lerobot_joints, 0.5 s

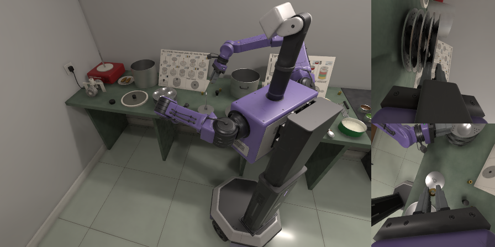R joints 132 35 54 100 116 64 -43, 523 -68 239, 13 40 -91, 95 -30 0, 16. L joints 97 27 34 84 -55 64 51, 708 159 83, 95 -31 -2, 2 -1 100, 14. Torso joints 696. Base. Camera -289 617 871, 63 -36 -69, -54 -84 -6
{"right_j1.pos": 131.6, "right_j2.pos": 34.8, "right_j3.pos": 54.4, "right_j4.pos": 100.0, "right_j5.pos": 115.7, "right_j6.pos": 63.7, "right_j7.pos": -43.5, "right_grip.pos": 17, "left_j1.pos": 97.2, "left_j2.pos": 26.6, "left_j3.pos": 34.3, "left_j4.pos": 84.3, "left_j5.pos": -54.6, "left_j6.pos": 64.3, "left_j7.pos": 50.7, "left_grip.pos": 15, "t1.pos": 696.4, "forward.pos": 0.0, "left.pos": 0.0, "turn_left.pos": 0.0}

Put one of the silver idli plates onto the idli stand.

{"right_j1.pos": 131.6, "right_j2.pos": 34.8, "right_j3.pos": 54.4, "right_j4.pos": 100.0, "right_j5.pos": 115.7, "right_j6.pos": 63.7, "right_j7.pos": -43.5, "right_grip.pos": 0, "left_j1.pos": 96.6, "left_j2.pos": 25.9, "left_j3.pos": 34.6, "left_j4.pos": 82.8, "left_j5.pos": -54.7, "left_j6.pos": 64.1, "left_j7.pos": 51.4, "left_grip.pos": 0, "t1.pos": 696.4, "forward.pos": 0.0, "left.pos": 0.0, "turn_left.pos": 0.0}
